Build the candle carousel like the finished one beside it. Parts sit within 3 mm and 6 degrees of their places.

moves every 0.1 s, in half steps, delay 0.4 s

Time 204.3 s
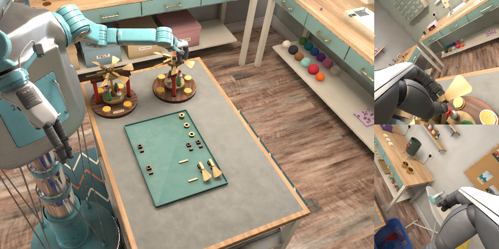C547 R435651374500600500570500429096t515488623i521606624m504606625e364635353 L508754588509600505442509419008t515465625i524443626m506442625e415710568

L490500492500540504500e478490506
L490500492502538504500e480506494
L488502492502538504500e482504494
L488502494502540504500e484500498
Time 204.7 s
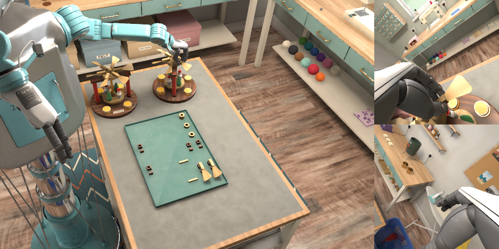C547 R435651374500600500570500429096t515488623i521606624m504606625e364635353 L506754585506600503421506439008t515465625i524443626m506442625e410705571

L486502496502540504500e486504494
L486502496502540504500e488504496
L486500496502540504500e492500498
L486500496504540504500e494500500
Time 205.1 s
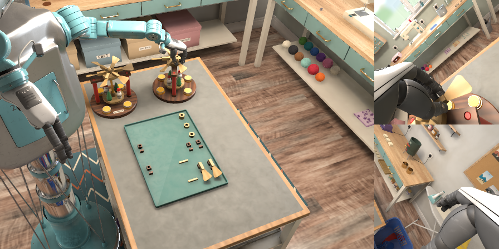C547 R435650374500600500570500429096t515488623i521606624m504606625e364635353 L504755584504600503408505461008t515465625i524443626m506442625e406705571

L486500498504536504500e496500498
L492502500502524502500e500502498
L498500500
hold
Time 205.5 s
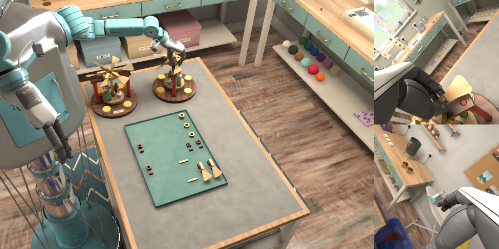C547 R435651374500600500570500429096t515488623i521606624m504606625e364635353 L500755583502600504400502492008t515465625i524443626m506442625e404705570

hold
hold
Lt500495499i499503499m500502499
Lt501500500i500501500m500501500
